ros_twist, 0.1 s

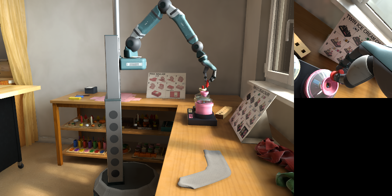R 550 -244 1046, -14 9 -99, 86 -48 -16, 7, tips 15 33 124, 21 55 126, 4 55 125. Base. Camera -48 -1738 1224, 12 98 -19, 99 -12 -1

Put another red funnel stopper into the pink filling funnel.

twist: {linear: {x: -0.071, y: -0.025, z: -0.050}, angular: {x: -0.02, y: 0.03, z: -0.10}}
gripper: {position: 0.000}
thumb: {thumb_x: 0.000, thumb_y: 0.000, thumb_z: 0.000}
index: {index_x: 0.000, index_y: 0.000, index_z: 0.000}
middle: {middle_x: 0.000, middle_y: 0.000, middle_z: 0.000}
cmd_vel: {linear: {x: 0.000, y: 0.000}, angular: {z: 0.00}}
